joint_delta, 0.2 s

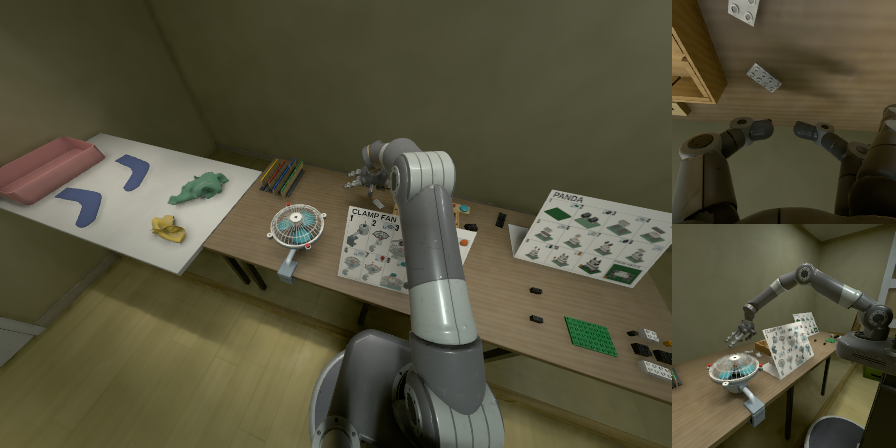R joints -23 56 -1 69 -25 39 -68, 810 267 117, 41 1 -91, -2 100 0, 24, tips 0 -25 157, 30 125 157, 0 22 160, -30 123 159. Torso joints 809. Base. Camera 11 181 851, 58 20 -79, 32 -95 0

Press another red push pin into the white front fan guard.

R528506487501507494516501t500499500i500500500m500500500r500503498 B500500500
